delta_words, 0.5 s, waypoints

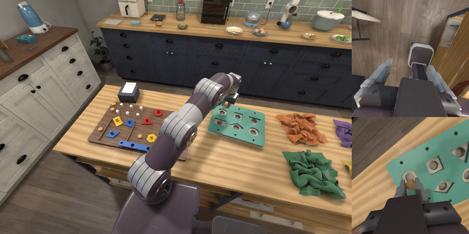R 309 638 607, 17 96 21, 79 0 -61, 25. L -417 562 -226, 0 100 0, 21 0 98, 94. Base. Head -78 51. Camera 749, 0 78 62, 100 0 0

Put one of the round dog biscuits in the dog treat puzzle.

R right 5 down 7 away 2 cw 1 close 3 L right 0 B500500500
